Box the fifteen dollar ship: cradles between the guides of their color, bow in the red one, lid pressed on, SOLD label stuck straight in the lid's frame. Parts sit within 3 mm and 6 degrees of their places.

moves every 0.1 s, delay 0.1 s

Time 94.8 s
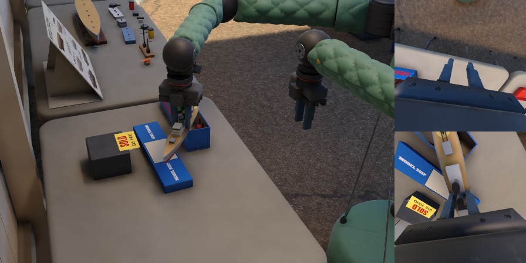C534 R485676536500600500598500479025e522626657 L567665513500600500532500405032e633611406

R500493559500481500500
R499494561501481500500
R499492560501480500500
R500495557500481499500
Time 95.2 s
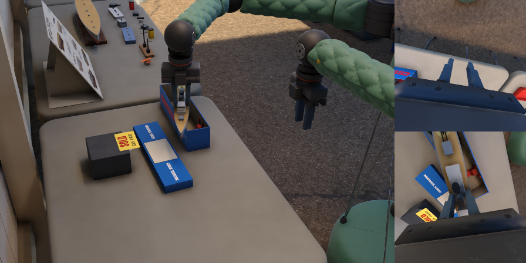C534 R484673562500600501600500509025e531626679 L567665513500600500532500405032e634611406

R500498554500482499500e521498539
R501501542500486500500e517498528
R501505530501490501500
R501507517501494500500
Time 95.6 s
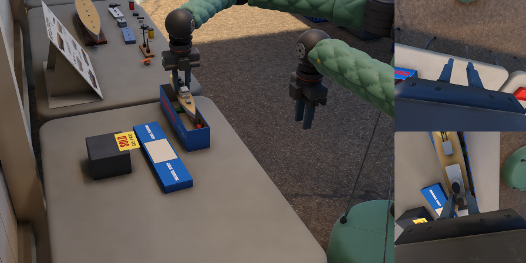C534 R484675582500600501595500531025e540625694 L567665513500600500532500405032e634611406

R501506506
hold
R501499500
hold
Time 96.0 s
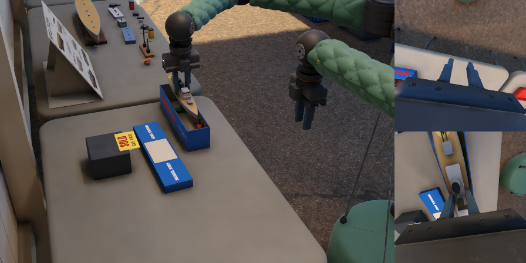C534 R484677583500600501595499532025e541626696 L566665513500600500532500405032e634611406

hold
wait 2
R501498498
R502498498
hold
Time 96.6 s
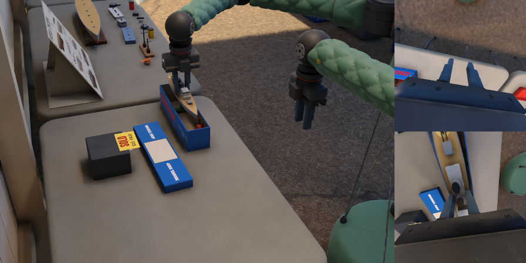C534 R484677583500600501595499532025e540626695 L566665513500600500532500405032e634611406

hold
hold
R501500498500500501500
R501504496
R502510497500500501500
